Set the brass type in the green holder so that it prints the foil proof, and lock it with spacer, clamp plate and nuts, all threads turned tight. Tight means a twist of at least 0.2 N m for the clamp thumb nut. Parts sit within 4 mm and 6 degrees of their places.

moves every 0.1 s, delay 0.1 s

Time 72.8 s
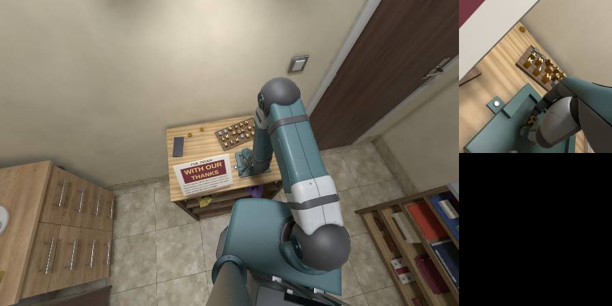C564 R524728348504600499471502596009t516529624i516561625m507545563e533586327 E514563

R490500511500500501500
R490500505500500502500
R493500501
R495500500
hold
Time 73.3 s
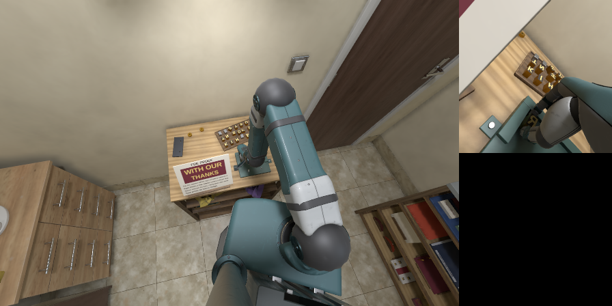C564 R519728352502600499471502596009t516529624i516561625m507545563e530587326 E514563

hold
R500500499
hold
Rt501508498i500493498
Rt500503500i500498500
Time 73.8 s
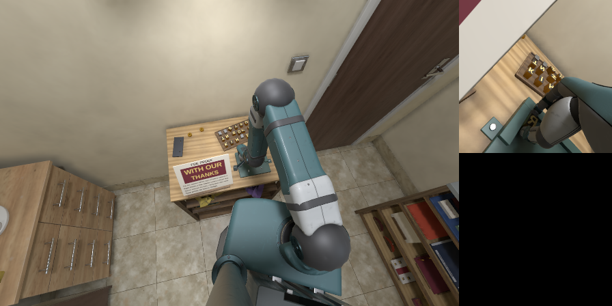C564 R518728352502600499471502596009t516529624i516561625m507545563e529587326 E514563

R500501500t500499500i500501500
Rt500497500i500503500
R500500500t500495500i500505500
R500495499i500504500
R500490499t500499500
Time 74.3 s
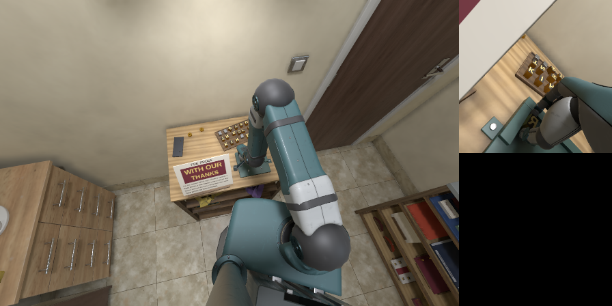C564 R518728352502600499471502596013t515526625i516564625m507545562e529587326 E514563

R500483500500501501500i500503500m500499502
R501479504499503502500m500499506
R504483519497510505500
R507490534495517508500m500500506
R509495546495523511500m500500502
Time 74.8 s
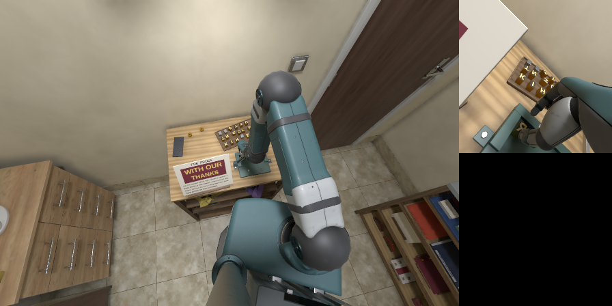C564 R518721354500600498475502597016t515525625i515568626m507544566e531579324 E514563

R510497551495526513500m500500502
R510499552496527514500m500500502
R511501551498526514500
R511503550500525514500m500500502
R511505547501525515500m500500502
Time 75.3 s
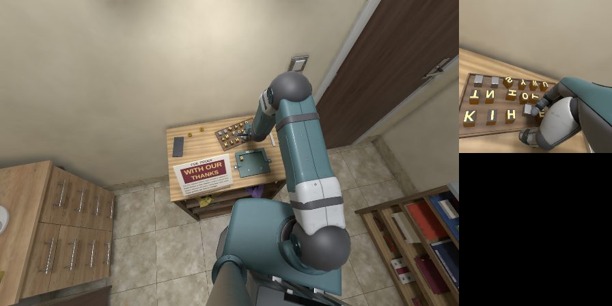C564 R522719381472596495521511597017t515525625i516569626m507544571e538583327 E514563

R510507544503524515500m500500502
R510507540504522514500
R508507533505518512500m500500502
R507506526505514510500
R505504518505510508500
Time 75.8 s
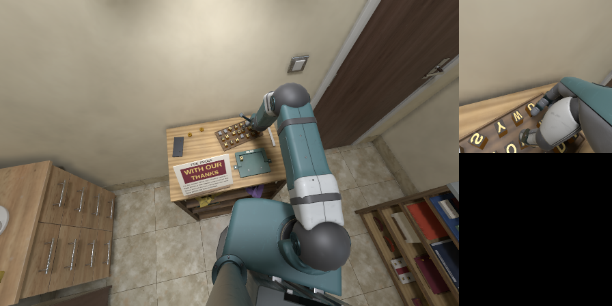C564 R525722404450585515555518582016t515525625i516569626m507544573e542595331 E514563

R504502512504507506500
R503501506502504503500
hold
hold
hold
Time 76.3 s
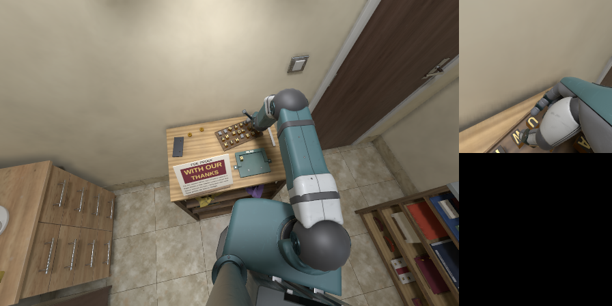C564 R527723411445580525562519576016t515525625i516569626m507544574e544600332 E514563

R501502501498500500500t500504499i500496499m500500499
R502504503496500499500t500508498i500492498m500500497
R503505505495499499500t500503499i500497499m499500500
R503506506495499498500t500504499i500496499m500500499
R502509504496500499500t500496501i500504501m500500502
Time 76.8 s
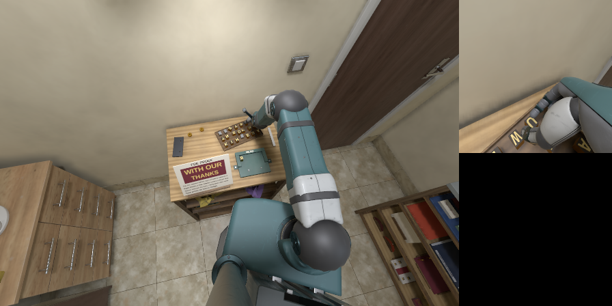C564 R527725412446582520562523575009t515530623i516564624m506544573e544601332 E514563

R501511501m500500501
R501511500
R501508500
hold
R500501500
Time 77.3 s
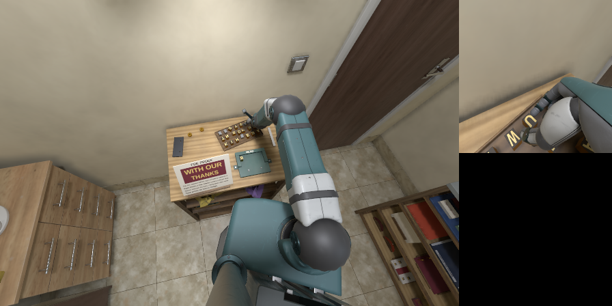C564 R528730412446582518562524574013t515527624i516567625m506544574e544606332 E514563

hold
hold
R499499500t500504500i500496500
R498499500500499500500
Rt500504500i500496500
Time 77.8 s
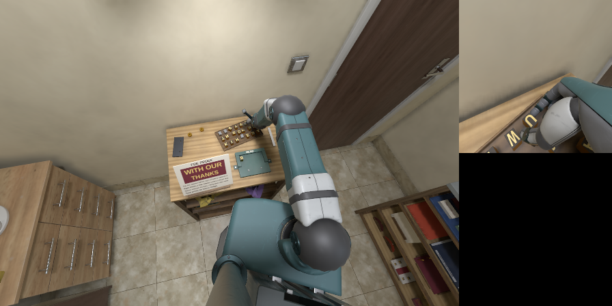C564 R527730412446582518562524574011t515528624i516566625m506544574e544607332 E514563

Rt500504500i500495500
hold
Rt500499500i500497500
Rt500503499i500497499
R500499500t500507498i501493498m500500497
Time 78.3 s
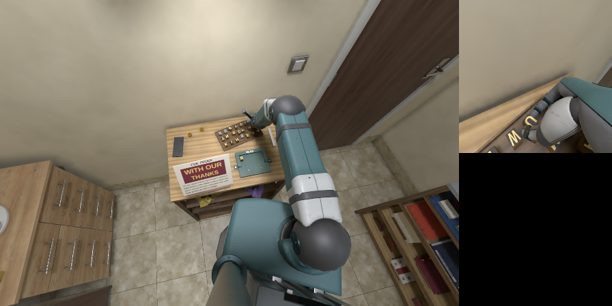C564 R527730412446583518562524575007t515530624i516562626m506544574e544607332 E514563

R500495500t501510497i501492497
R500488499i501492498m500500497
R501481493t501508498m500500497
R502477483501500500500m500500497
R504483466502501501500i501491497m500500497
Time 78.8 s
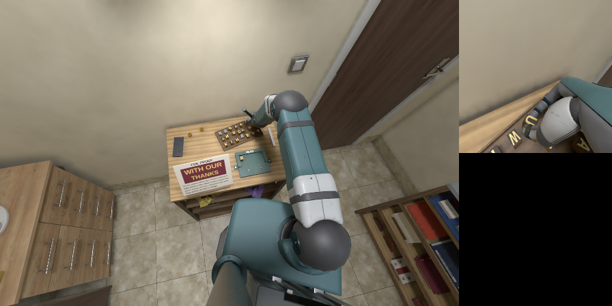C564 R527725411446582518562524575004t515533623i516560625m506544571e544602332 E514563

R506491450503501501500m500500497
R506497439504501501500
R506499435504501501500i501492497m500500497
R506501434504501501500
R506502435504501501500m500500497
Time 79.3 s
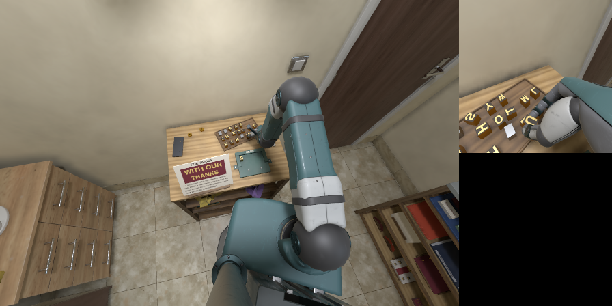C564 R531720382446580525563520575004t515533624i516560625m507544566e545588329 E514563

R506504435504501501500
R506506436504501501500
R505507441504501501500m500501498
R504508448503501501500
R503511462502501501500
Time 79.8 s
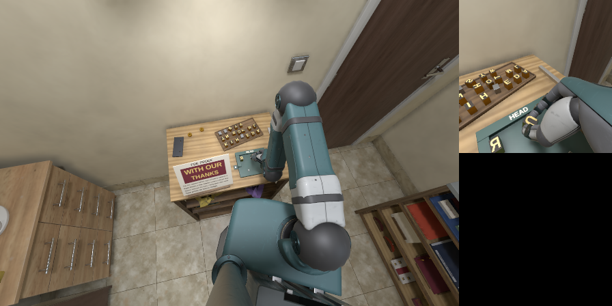C564 R535722350445577532564515575004t515533624i516560625m507545563e546592331 E514563

R502514476
R501514489
R500511497500499499500
R499506501496494494500
R498502502491489489500
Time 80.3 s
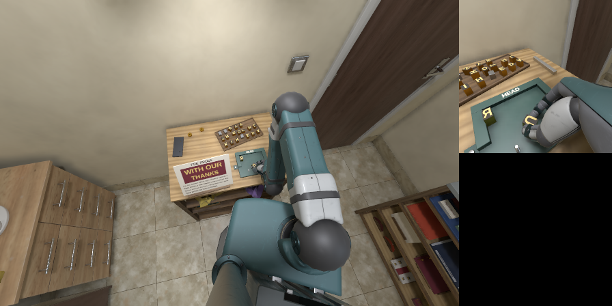C564 R536728341445576533565514575004t515533624i516560625m507545562e546604332 E514563

R498500503489485486500
R498500503489482485500
R497500503491480485500
R497500503492479485500
R497500502493478485500
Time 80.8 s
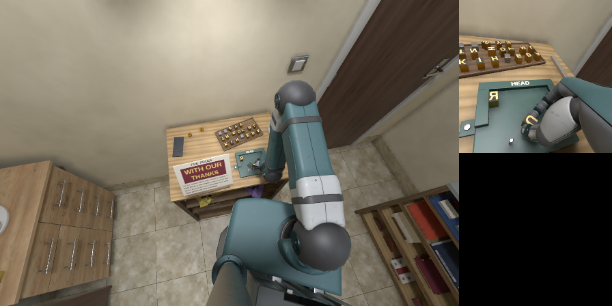C564 R535728341462592504542513590005t516532624i516559625m507545562e545592330 E514563

R497500502495477486500
R497500502496476486500
R496501501497475486500
R496501501499475487500
R497501500500475487500
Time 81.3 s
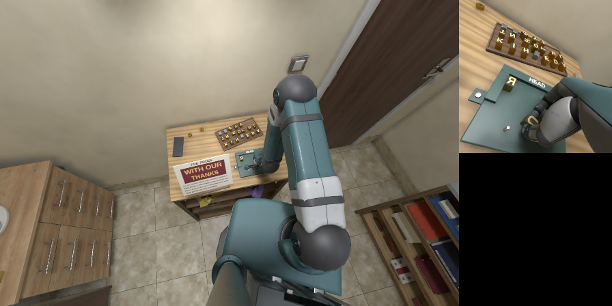C564 R535728341490599487504514599005t516532624i516559625m507545562e542585328 E514563

R497501500501474487500
R496501499502474487500
R496501498503475488500
R497501498504475488500
R498501497506475488500
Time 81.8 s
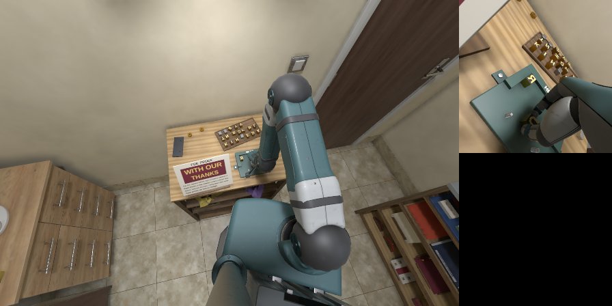C564 R535728342516598491466514593005t516532624i516559625m507545562e539584327 E514563

R498502497507476488500
R498502497508478489500
R499502497508480490500
R500502498508483491500
R500502498507487493500
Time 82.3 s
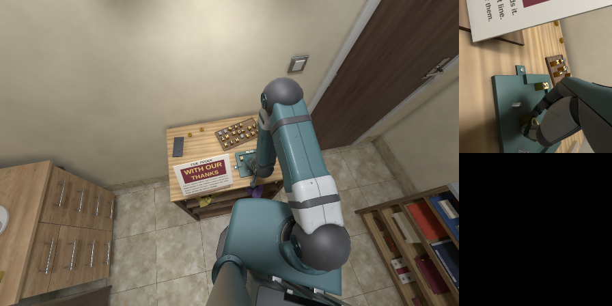C564 R534729341537592517432514572005t516533624i516559625m507545562e535587328 E514563

R500501499504493496500
hold
hold
Rt499506498i501495499
R501500500t500502500i500498500
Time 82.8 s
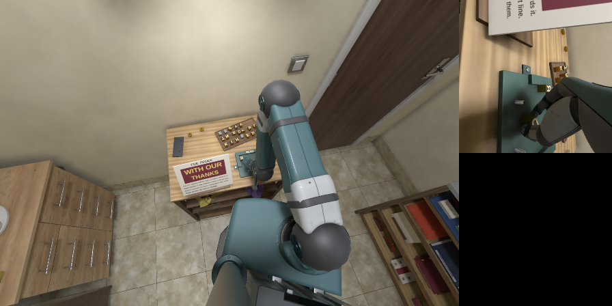C564 R534729341539589525426514566005t516533624i516559625m507545562e534589328 E514563

R501499500t500499500i500501500
Rt501496500i500503500
R501498501497507504500t500495500i500505500
R501497502494515509500t500492500i500509500m500499505
R502496503492523513500m500499504
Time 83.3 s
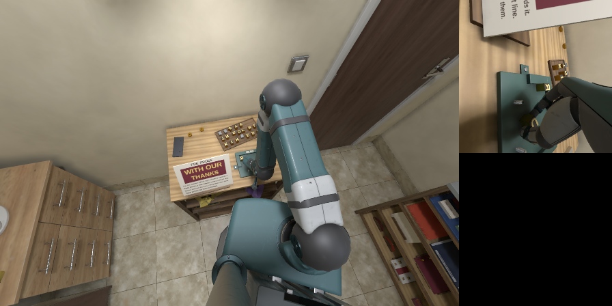C564 R535728341537591520430513570011t516528624i516564625m507545562e534589328 E514563

R503496503491528515500m500499509
R503496502492530517500m500499507
R504496502495531517500m500500506
R504497501497531517500m500500503
R504498500499531518500m500500502
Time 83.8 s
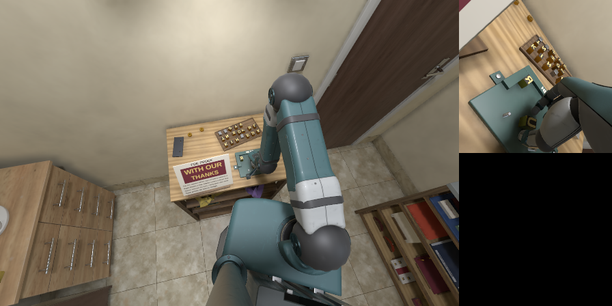C564 R535726341512599494471509595019t516523624i516570625m507543572e539584327 E514563

R505500499501530518500
R505501498502530518500
R505502498504529519500
R504503497507528519500
R504504496509526520500
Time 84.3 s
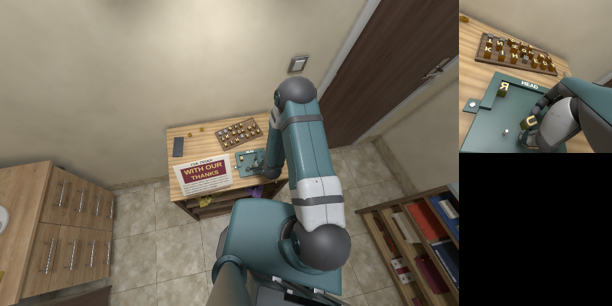C564 R536727341475597501523505597019t516523624i516570625m507543574e544588329 E514563

R504504496510523519500
R503504497510518516500
R502503497509513513500
R501501498505507507500
hold
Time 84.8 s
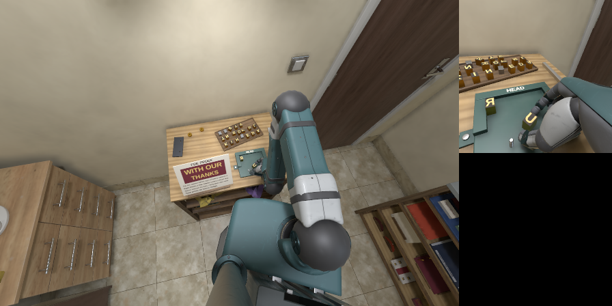C564 R536728340453584528554502584019t516523624i516570625m507543574e546602332 E514563

hold
R500500501500500500500t500504500i500497500
R499501502
Rt499504500i499497500
R500500500t499504500i499497500
Ri500496500
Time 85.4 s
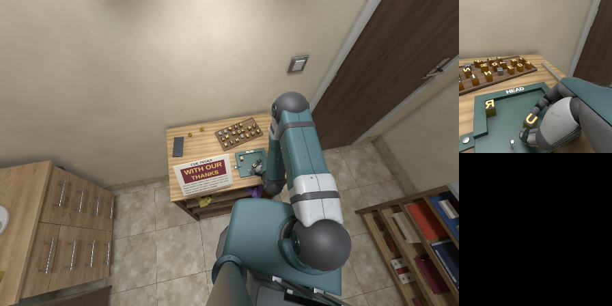C564 R536728341452583529554502584014t516526624i516568625m507543574e546603332 E514563

Rt500503500i500496500
Rt500504500i500496500
R500500500500499499500t501500500i500499500
R499501501497495495500t501504499i501496499m500500499
R498502502494490490500t501507498i502492498m500500497
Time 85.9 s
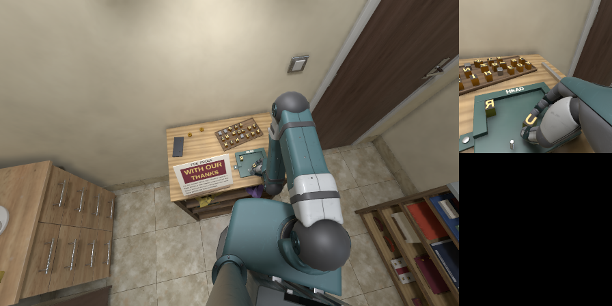C564 R536728341453583529554502584010t515529624i515565626m507543574e546603332 E514563

R498500503493486486500t500508498
R497499503493483485500t500509498i501492498m500500497
R497500503494481484500m500500497
R497500502495480484500t500508498m500500497
R497500502496480485500m500500497
